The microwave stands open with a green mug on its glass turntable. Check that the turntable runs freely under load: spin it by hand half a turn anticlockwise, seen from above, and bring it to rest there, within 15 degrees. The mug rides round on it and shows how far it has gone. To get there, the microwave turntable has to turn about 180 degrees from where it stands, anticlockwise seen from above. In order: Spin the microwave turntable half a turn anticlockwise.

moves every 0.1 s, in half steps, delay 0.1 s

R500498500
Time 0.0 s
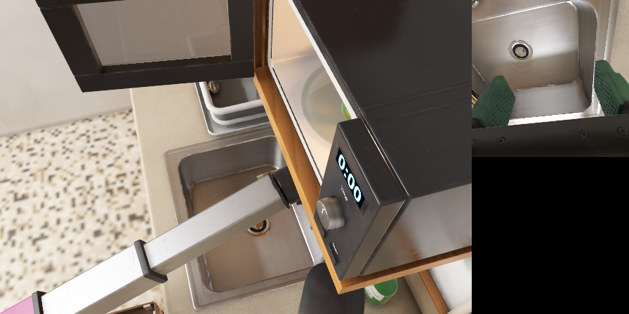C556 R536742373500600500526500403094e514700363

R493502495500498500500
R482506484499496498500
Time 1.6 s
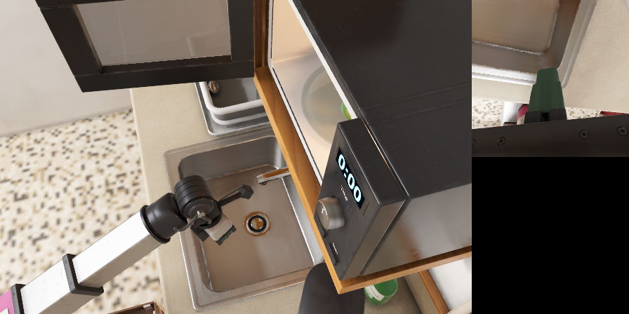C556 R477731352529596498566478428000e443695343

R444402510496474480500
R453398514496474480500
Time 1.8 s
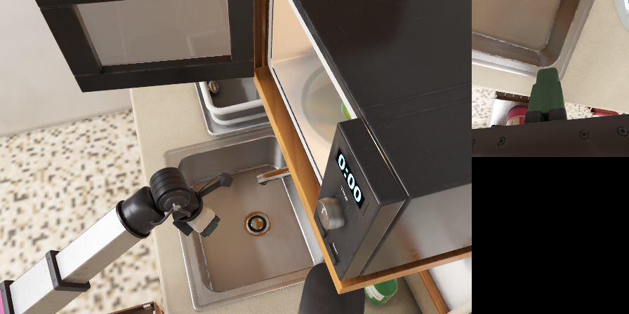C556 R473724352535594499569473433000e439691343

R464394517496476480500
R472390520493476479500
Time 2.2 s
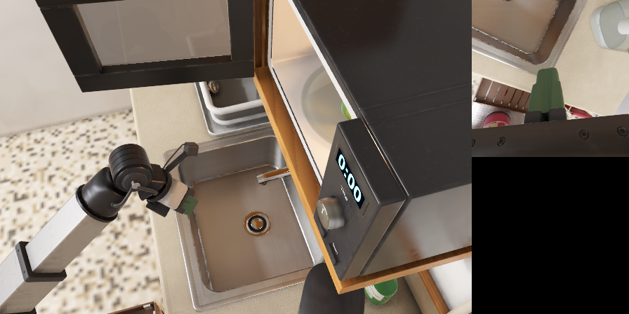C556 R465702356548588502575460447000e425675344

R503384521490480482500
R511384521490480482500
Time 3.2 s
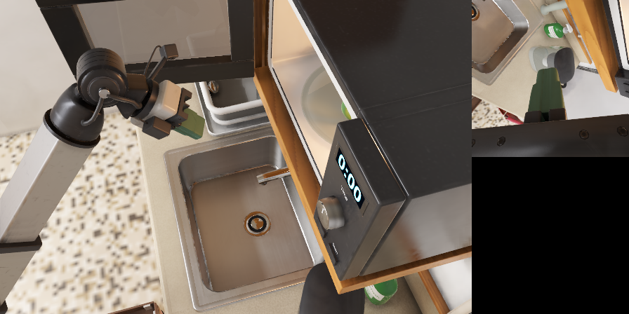C556 R480643366570572503571431485000e431625355

R566416508484492491500
R559428504485492492500
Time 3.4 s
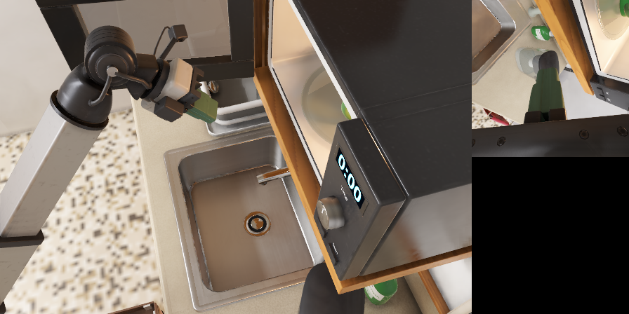C556 R485636367572570501570429490000e434620356

R547444502488494495500
R535460501491496496500
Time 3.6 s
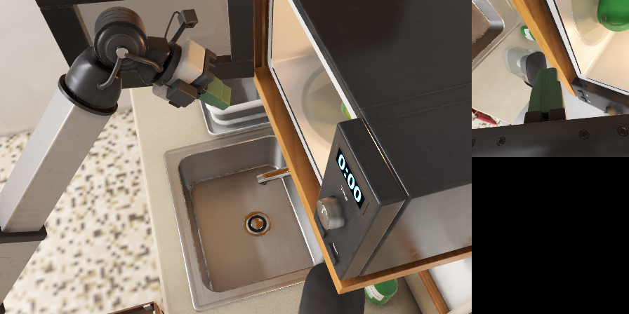C556 R492628368573568499568427496000e441612358

R522476502
hold
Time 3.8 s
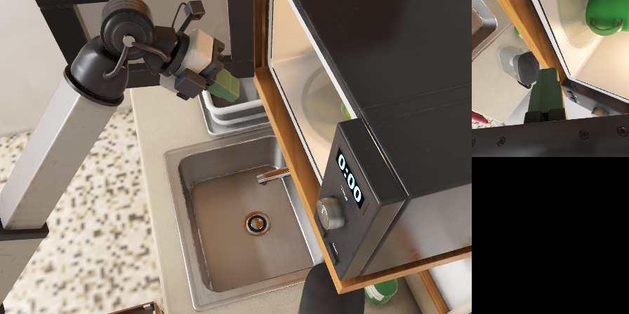C556 R494626368574567498567426498000e442610359

R502496499
hold
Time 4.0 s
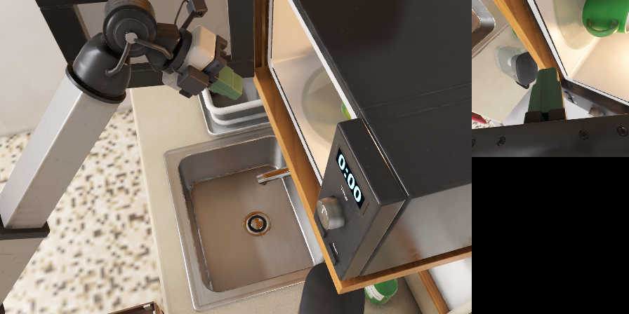C556 R494625368574567498567426498000e443609359

hold
hold
R502498499
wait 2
R504498500
R515504508499496498500
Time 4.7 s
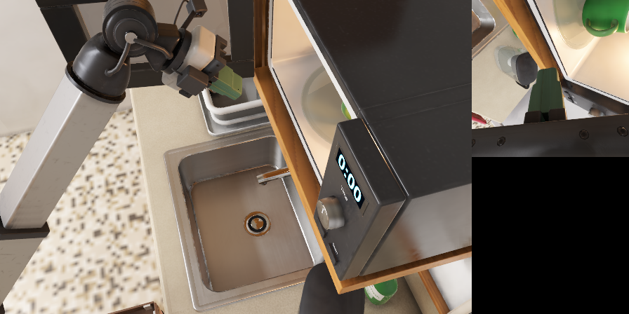C556 R494625368574567498567426498000e443609359

R532510517499492498500
R551516531500488500500
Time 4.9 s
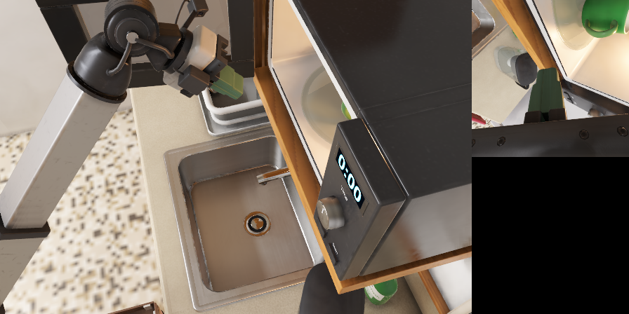C556 R496626369575567499567425500000e446610360

R566520542500484500500
R573524547500482500500
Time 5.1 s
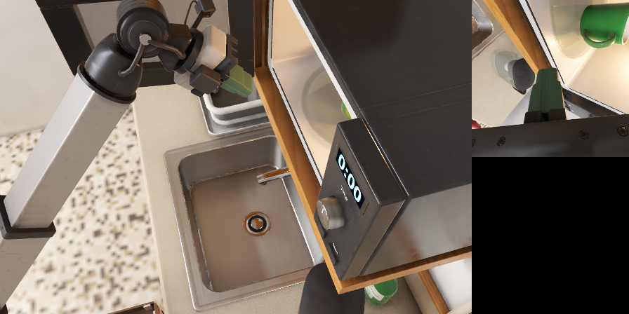C556 R500627371574567502567426502000e448611361

R573526547500482500500
R573526547500482500500
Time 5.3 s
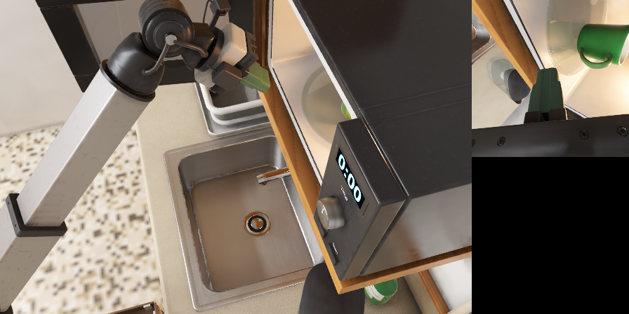C556 R509630378574567508566425507000e459614365

R572526545500482500500
R572528545500484500500
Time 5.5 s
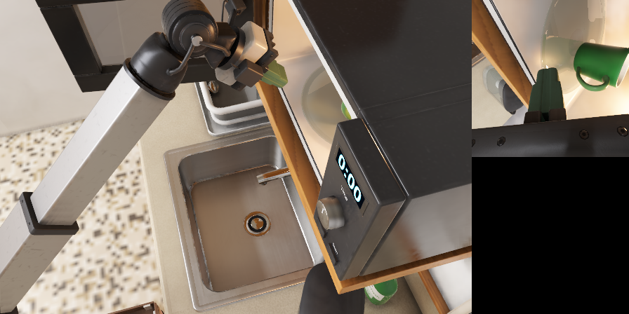C556 R515632382574567511566426510000e463615366

R570530544500484500500
R559528538500486500500
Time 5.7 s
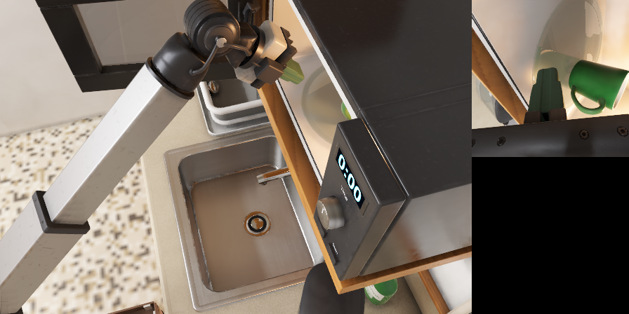C556 R524636388573567516565426515000e474619370

R548528529500488500500
R533524519502492499500
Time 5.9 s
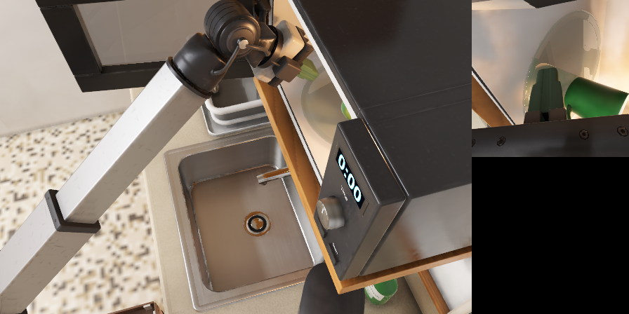C556 R529639391572567519565426518000e477620371

R521524509502494499500
R509522504
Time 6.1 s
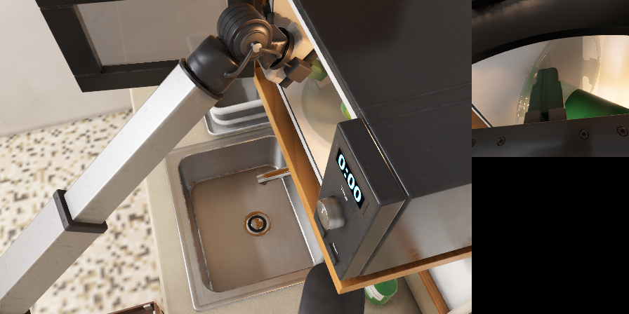C556 R533642393571567522564425520000e481624372

R502518499
R494510489500504500500
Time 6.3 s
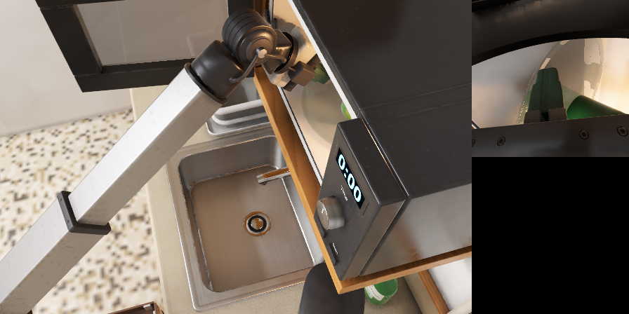C556 R534644393571566523563425520000e482626372

R487510480499506503500
R480508463499510503500
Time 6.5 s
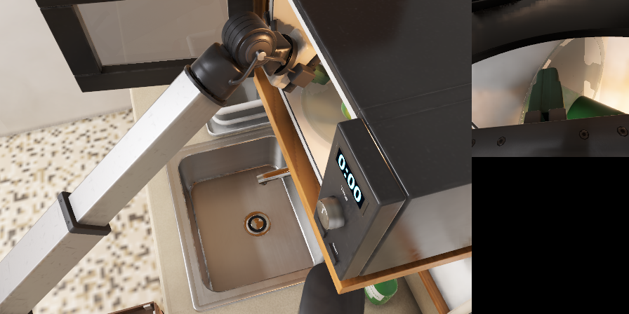C556 R534644393572566523563425520000e481626372

R477510449499514503500
R479510432499520503500
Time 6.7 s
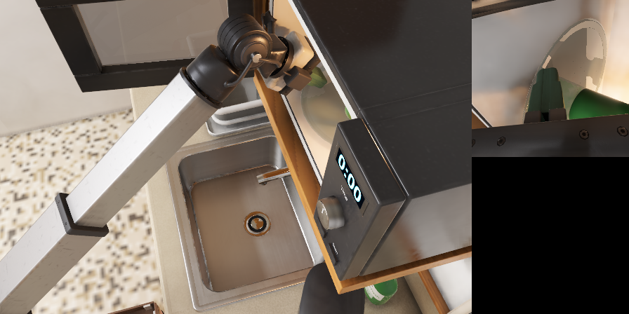C556 R532644390572566521563425518000e479626370

R487510421499522503500
R498512412499524503500
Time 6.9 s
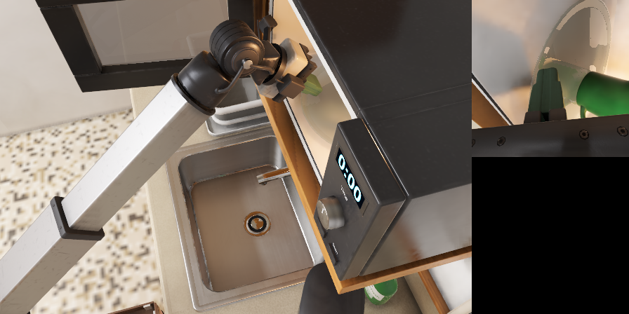C556 R529644383574566516564425514000e475626364

R510512410499524503500
R524510414499524503500
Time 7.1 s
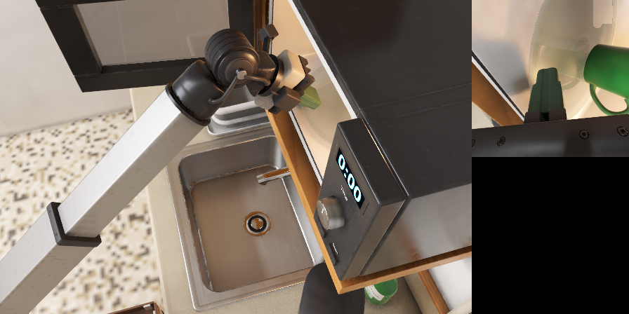C556 R528644376574566512565425510000e475626361

R533510418499524503500
R539510433499522503500
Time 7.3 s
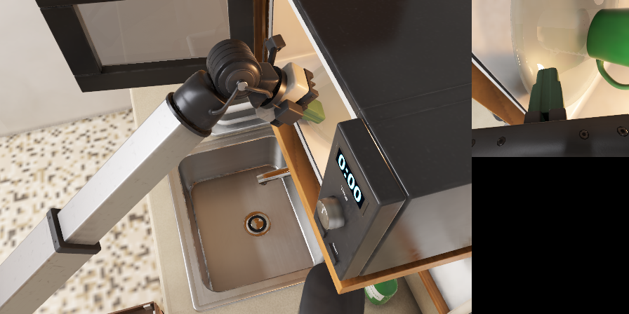C556 R531644366575566505566425504000e478626354

R538510445499518503500
R533510460499514503500
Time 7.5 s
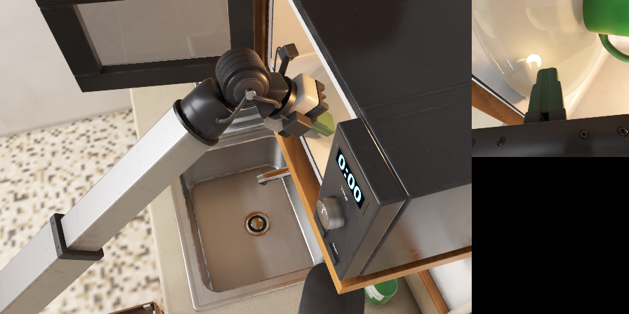C556 R535644360575566501566425500000e481626351

R526510472499512503500
R516498482
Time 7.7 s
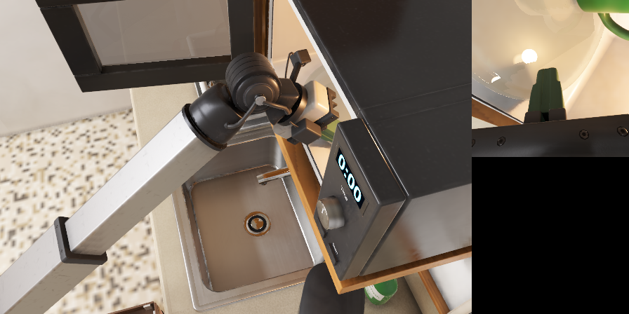C556 R537644358575566499566425498000e483626350

R507488492
R488480507499498503500
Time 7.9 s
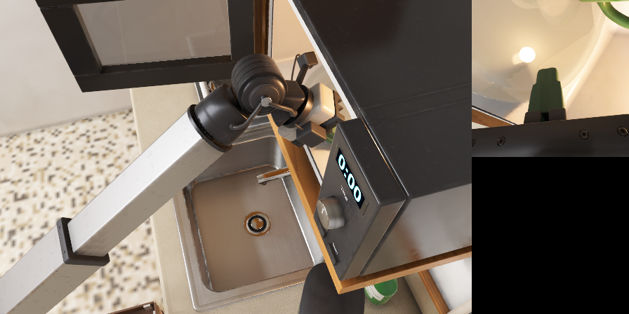C556 R539644356575566497566425497000e484626350

R470480528498492501500
R454486554500484500500
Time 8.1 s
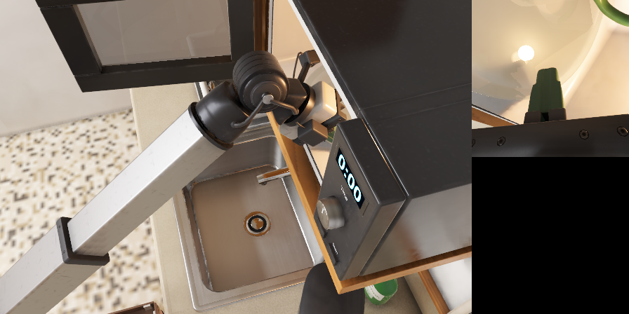C556 R538642357574567497567426497000e484624350

R451494577500478500500
R461496592500474500500
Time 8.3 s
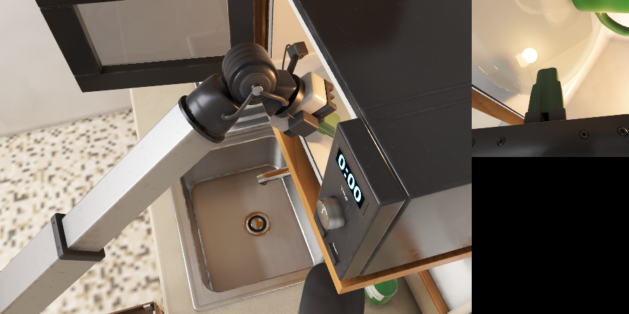C556 R533641364574567502567426502000e477623355

R480498597500474500500
R503498601500474500500
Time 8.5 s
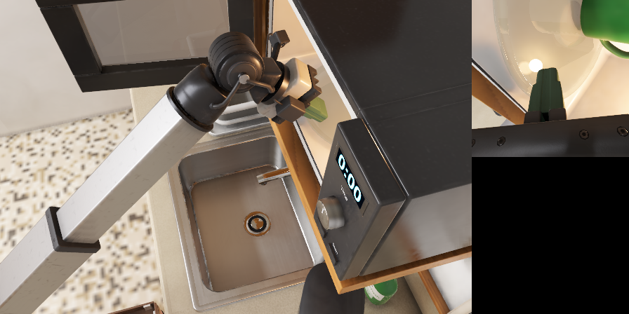C556 R529641371574567507566426507000e476623358

R519500597501474502500
R526506577501478502500
